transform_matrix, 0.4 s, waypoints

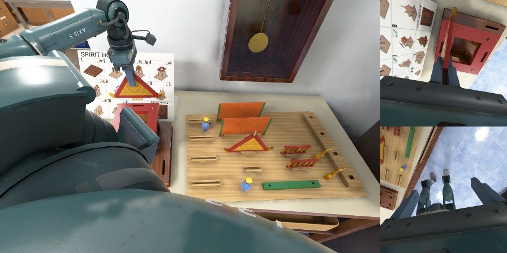R 382 -166 454, 0 0 -100, 0 -100 0, 110. L 279 582 271, 0 0 -100, -64 -77 -1, 7. Base. Head 49 49. Camera 81 59 632, 44 50 -75, 75 -66 0
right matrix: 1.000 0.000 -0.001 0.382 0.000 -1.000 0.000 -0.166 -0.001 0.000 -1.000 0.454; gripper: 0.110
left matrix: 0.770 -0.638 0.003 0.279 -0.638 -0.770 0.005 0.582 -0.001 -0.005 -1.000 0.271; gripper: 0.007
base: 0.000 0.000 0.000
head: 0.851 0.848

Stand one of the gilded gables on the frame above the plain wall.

right matrix: 1.000 0.000 0.000 0.382 0.000 -1.000 0.000 -0.166 0.000 0.000 -1.000 0.455
left matrix: 0.771 -0.637 0.003 0.277 -0.637 -0.771 0.008 0.588 -0.003 -0.008 -1.000 0.253; gripper: 0.000
